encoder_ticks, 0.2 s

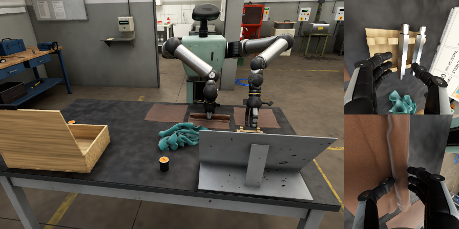R joints 109 -4 -130 75 -55 58 -2, 464 30 32, -50 6 -87, -86 10 50, 28, tips 0 -25 144, 23 22 146, 0 21 146, -23 22 147. L joints 113 41 -121 99 -54 -6 -39, 665 235 79, 44 -5 -89, 89 -9 45, 42, tips 0 31 145, 23 -29 147, 0 -29 147, -23 -29 146. Torso joints 690. Base. Camera 1679 -106 666, -88 -7 -46, -6 100 -3
3284,2003,573,2904,1421,2704,2021,28,0,-25,144,23,22,146,0,21,146,-23,22,147,3334,2515,667,3173,1428,1980,1605,42,0,31,145,23,-29,147,0,-29,147,-23,-29,146,690,0,0,2048

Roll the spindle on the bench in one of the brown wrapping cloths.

3284,2002,573,2903,1421,2704,2020,45,0,-32,145,23,31,146,0,30,146,-23,31,147,3334,2515,667,3173,1428,1980,1605,42,0,31,145,23,-29,147,0,-29,147,-23,-29,146,690,0,0,2048
